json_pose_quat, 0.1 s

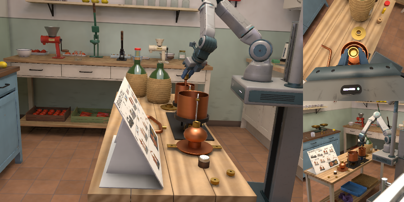R 450 81 989, 37 -49 -79, -80 -60 0, 28. Base. Camera 543 1585 1231, 5 -97 -25, -100 -7 5
{"arm": {"position": [0.450, 0.081, 0.989], "rotation": [0.147, 0.846, -0.422, 0.291], "gripper": 0.028}, "base": [0.000, 0.000, 0.000]}

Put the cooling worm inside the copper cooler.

{"arm": {"position": [0.450, 0.081, 0.978], "gripper": 0.000}, "base": [0.000, 0.000, 0.001]}
